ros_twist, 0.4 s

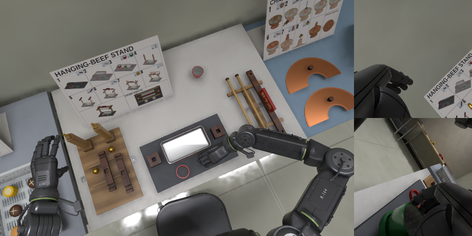R 376 -118 49, 10 27 -96, -41 89 21, 49, tips 14 11 107, 22 72 106, 2 72 105, -10 84 102, -23 83 89. L 469 340 369, 60 -6 -80, -80 7 -60, 81, tips 13 10 103, 18 -89 104, 3 -89 105, -11 -90 102, -24 -88 86. Base. Camera 295 45 1047, 27 -7 -96, -25 -97 0

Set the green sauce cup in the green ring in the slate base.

right_twist: {linear: {x: -0.001, y: -0.001, z: -0.003}, angular: {x: 0.00, y: 0.00, z: 0.00}}
right_gripper: {position: 0.043}
right_thumb: {thumb_x: -0.007, thumb_y: -0.044, thumb_z: 0.003}
right_index: {index_x: 0.001, index_y: 0.023, index_z: 0.000}
right_middle: {middle_x: -0.001, middle_y: 0.037, middle_z: 0.002}
right_ring: {ring_x: 0.000, ring_y: 0.000, ring_z: 0.000}
right_little: {little_x: 0.000, little_y: 0.000, little_z: 0.000}
left_twist: {linear: {x: 0.000, y: 0.000, z: 0.000}, angular: {x: 0.00, y: 0.00, z: 0.00}}
left_gripper: {position: 0.081}
left_thumb: {thumb_x: 0.000, thumb_y: 0.000, thumb_z: 0.000}
left_index: {index_x: 0.000, index_y: 0.000, index_z: 0.000}
left_middle: {middle_x: 0.000, middle_y: 0.000, middle_z: 0.000}
left_ring: {ring_x: 0.000, ring_y: 0.000, ring_z: 0.000}
left_little: {little_x: 0.000, little_y: 0.000, little_z: 0.000}
cmd_vel: {linear: {x: 0.000, y: 0.000}, angular: {z: 0.000}}
